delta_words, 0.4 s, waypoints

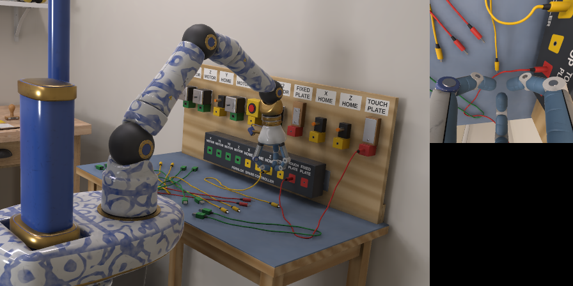R 220 463 1680, 13 99 3, 97 -13 22, 17, tips 0 -17 133, 14 9 133, -14 9 132. Base. Camera 582, 2 23 97, 100 -7 0

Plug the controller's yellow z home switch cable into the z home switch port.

R left 10 down 15 near 10 cw 32 tipleft 4 close 1t500500500i500500500m500500500 B500500500
